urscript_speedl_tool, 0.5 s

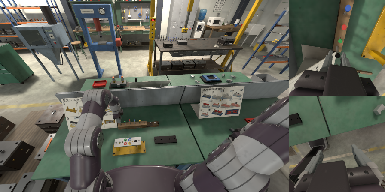R 493 601 223, 0 100 0, 100 0 2, 94. L -211 741 488, 1 100 1, 9 1 -100, 29. Base. Camera 859, 0 69 72, 100 0 0

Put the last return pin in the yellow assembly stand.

speedl(in_tool([0.000, 0.000, 0.000, 0.00, 0.00, 0.00]), a=5) # right
rq_move(0) # right
speedl(in_tool([0.004, 0.008, -0.001, 0.00, 0.00, 0.00]), a=5) # left
rq_move(177) # left
set_base([0.000, 0.000, 0.000])
